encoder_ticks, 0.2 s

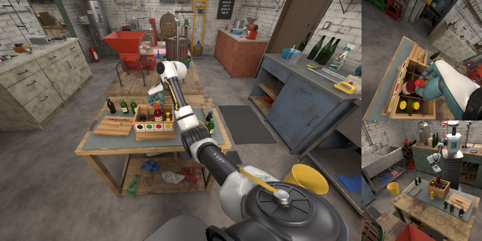R joints 56 17 75 40 -102 -37, 625 -282 241, 0 0 -100, 72 70 1, 9, tips 15 30 124, 16 64 125, 7 45 63, -10 43 56, -22 41 51. Torso joints 355. Base. Head -35 40. Camera 79 -52 663, 60 -43 -67, -57 -82 2
2691,2236,2902,2508,885,1630,9,15,30,124,16,64,125,7,45,63,-10,43,56,-22,41,51,355,0,0,2048,1655,2508

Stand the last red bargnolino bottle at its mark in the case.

2657,2236,2899,2507,919,1614,0,18,47,119,18,47,120,7,45,63,-10,43,55,-21,41,51,356,0,0,2048,1655,2508
